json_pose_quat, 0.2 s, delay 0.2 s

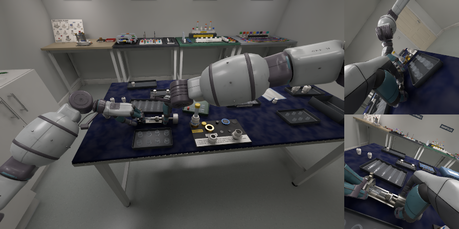R 787 21 37, 0 21 -98, 100 -1 0, 25, tips 22 25 153, 22 85 154, 9 56 78. L 750 157 39, 26 -43 -86, 4 90 -44, 18, tips 21 -31 153, 23 -85 155, 9 -54 87. Base. Head -1 40. Camera 256 -2 504, 76 -2 -65, -2 -100 0
{"right": {"position": [0.787, 0.021, 0.037], "rotation": [0.075, -0.706, -0.701, -0.074], "gripper": 0.025, "thumb": [0.022, 0.025, 0.153], "index": [0.022, 0.085, 0.154], "middle": [0.009, 0.056, 0.078]}, "left": {"position": [0.750, 0.157, 0.039], "rotation": [0.135, -0.010, 0.965, -0.227], "gripper": 0.018, "thumb": [0.021, -0.031, 0.153], "index": [0.023, -0.085, 0.155], "middle": [0.009, -0.054, 0.087]}, "base": [0.000, 0.000, 0.000], "head": [-0.023, 0.703]}

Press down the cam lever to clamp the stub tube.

{"right": {"rotation": [0.075, -0.705, -0.701, -0.074], "gripper": 0.010, "thumb": [0.025, 0.058, 0.144], "index": [0.027, 0.054, 0.144]}, "left": {"position": [0.739, 0.164, 0.050], "rotation": [0.134, -0.011, 0.962, -0.239], "gripper": 0.017, "middle": [0.009, -0.055, 0.093]}, "head": [-0.026, 0.704]}
